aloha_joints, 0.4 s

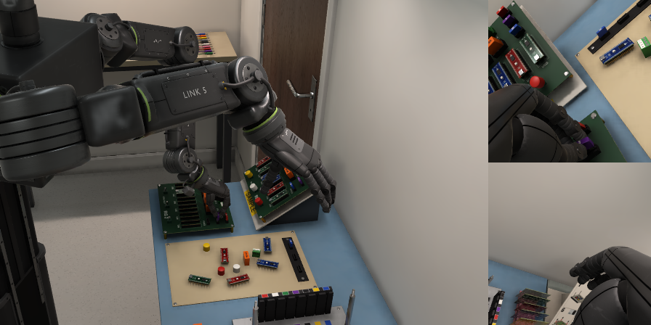R joints 122 34 -112 104 79 -67 73, 560 -100 502, 0 0 -100, 100 0 0, 81, tips 13 -10 103, 18 89 104, 3 90 105, -11 90 102, -24 88 86. L joints 45 70 -119 108 -16 -56 136, 297 385 51, 0 0 -100, -88 -47 0, 0, tips 14 -34 104, 21 -46 106, 5 -46 106, -9 -36 47, -19 -35 43. Torso joints 921. Base. Camera 640 -829 1020, -19 82 -54, 97 24 3
[0.781, 1.229, -2.075, 1.880, -0.277, -0.970, 2.378, 0.00, 0.014, -0.034, 0.104, 0.021, -0.046, 0.106, 0.005, -0.046, 0.106, -0.009, -0.036, 0.047, -0.019, -0.035, 0.043, 2.129, 0.593, -1.958, 1.814, 1.383, -1.170, 1.274, 1.00, 0.013, -0.010, 0.103, 0.018, 0.089, 0.104, 0.003, 0.090, 0.105, -0.011, 0.090, 0.102, -0.024, 0.088, 0.086, 0.921, 0.000, 0.000, 0.000]

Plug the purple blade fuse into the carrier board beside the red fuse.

[0.727, 1.239, -2.066, 1.913, -0.355, -1.041, 2.484, 0.00, 0.014, -0.044, 0.100, 0.019, -0.038, 0.103, 0.005, -0.040, 0.103, -0.009, -0.035, 0.048, -0.018, -0.035, 0.043, 2.129, 0.593, -1.958, 1.815, 1.383, -1.171, 1.274, 1.00, 0.013, -0.010, 0.103, 0.018, 0.089, 0.104, 0.003, 0.090, 0.105, -0.011, 0.090, 0.102, -0.024, 0.088, 0.086, 0.921, 0.000, 0.000, 0.000]
